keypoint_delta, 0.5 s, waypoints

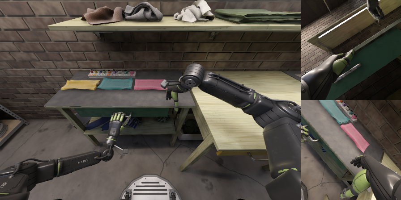R 119 403 377, 4 98 -17, -26 18 95, 92, tips 15 -7 124, 21 100 125, 4 100 125, -12 101 121, -27 99 105. L -177 578 388, 19 42 89, -10 91 -41, 0, tips 65 -96 79, 23 -80 105, 5 -84 111, -13 -79 106, -31 -69 91. Base. Head 0 45. Camera 1279, 0 71 71, 100 0 0

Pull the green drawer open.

R500500501500499501502500492t500499500i500500500m500499499r500500500l500502500 L500502513t500500500i500500500m500500500r500500500l500500500 B500500500 E499500
